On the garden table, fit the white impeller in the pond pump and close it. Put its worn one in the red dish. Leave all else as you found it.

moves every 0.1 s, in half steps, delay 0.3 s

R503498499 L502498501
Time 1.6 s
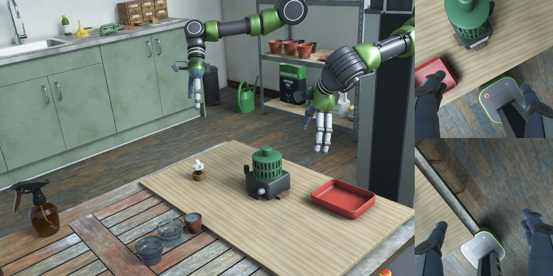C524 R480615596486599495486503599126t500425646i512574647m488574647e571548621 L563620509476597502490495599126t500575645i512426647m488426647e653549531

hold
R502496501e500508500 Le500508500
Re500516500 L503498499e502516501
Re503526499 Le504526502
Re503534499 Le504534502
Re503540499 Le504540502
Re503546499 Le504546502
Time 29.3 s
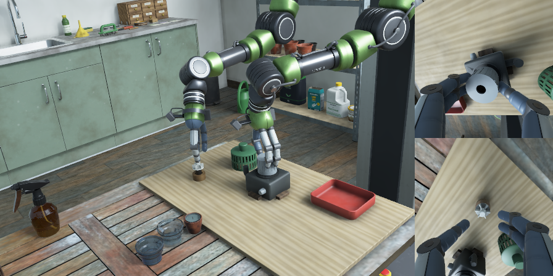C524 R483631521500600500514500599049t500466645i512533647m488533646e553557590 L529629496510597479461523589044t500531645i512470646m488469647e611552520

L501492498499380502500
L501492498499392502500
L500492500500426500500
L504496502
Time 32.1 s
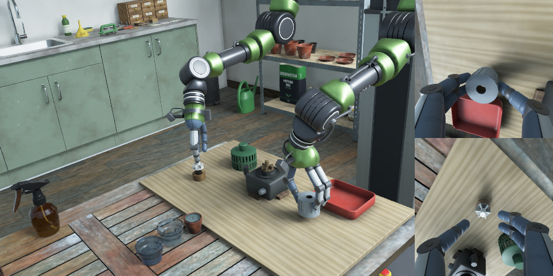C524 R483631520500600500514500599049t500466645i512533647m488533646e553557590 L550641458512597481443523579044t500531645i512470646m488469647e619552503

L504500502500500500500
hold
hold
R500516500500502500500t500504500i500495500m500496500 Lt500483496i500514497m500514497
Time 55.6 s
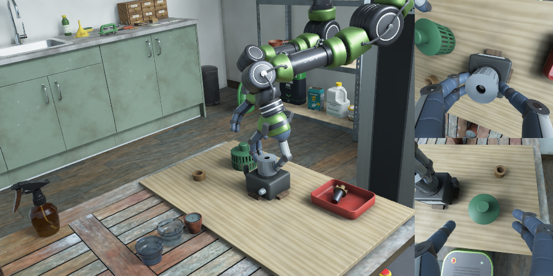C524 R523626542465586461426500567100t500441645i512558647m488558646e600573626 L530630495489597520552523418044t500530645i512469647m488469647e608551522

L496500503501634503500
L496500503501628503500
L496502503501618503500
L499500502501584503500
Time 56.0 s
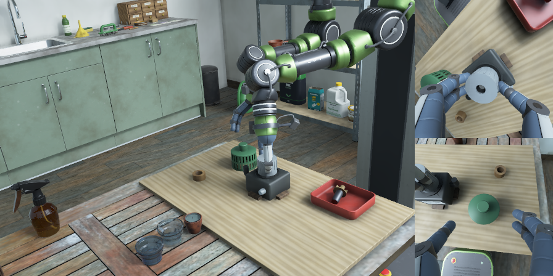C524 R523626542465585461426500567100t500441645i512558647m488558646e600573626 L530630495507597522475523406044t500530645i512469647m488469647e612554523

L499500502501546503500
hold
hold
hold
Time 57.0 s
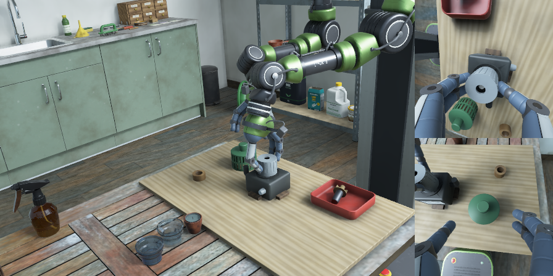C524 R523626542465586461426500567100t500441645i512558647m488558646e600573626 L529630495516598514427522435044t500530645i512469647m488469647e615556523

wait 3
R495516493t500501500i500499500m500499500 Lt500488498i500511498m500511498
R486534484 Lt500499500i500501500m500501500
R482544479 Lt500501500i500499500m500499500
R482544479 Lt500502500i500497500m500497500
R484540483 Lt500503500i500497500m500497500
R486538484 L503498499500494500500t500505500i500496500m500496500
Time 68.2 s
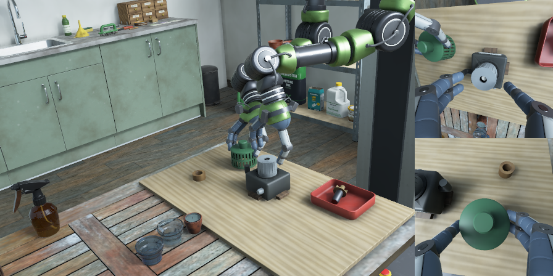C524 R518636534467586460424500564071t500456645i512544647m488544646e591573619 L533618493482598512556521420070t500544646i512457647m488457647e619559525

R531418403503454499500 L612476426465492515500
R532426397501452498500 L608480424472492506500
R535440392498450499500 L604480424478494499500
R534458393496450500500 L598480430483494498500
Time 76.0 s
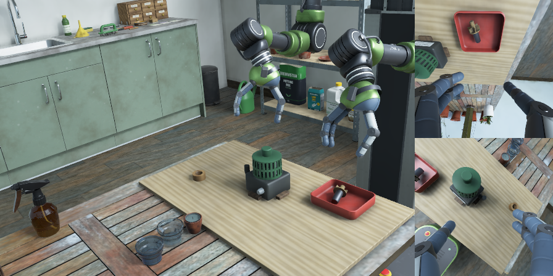C524 R528607526473588462404476511100t500440645i512558646m488558646e584572610 L572607464463588471559498419070t500544646i512457647m488457647e658572534

hold
hold
hold
hold
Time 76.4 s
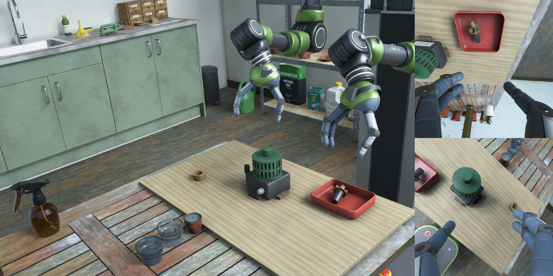C524 R528607525473588462404476511100t500440645i512558646m488558646e584572610 L572607464463588471559498419070t500544646i512457647m488457647e658572534

done
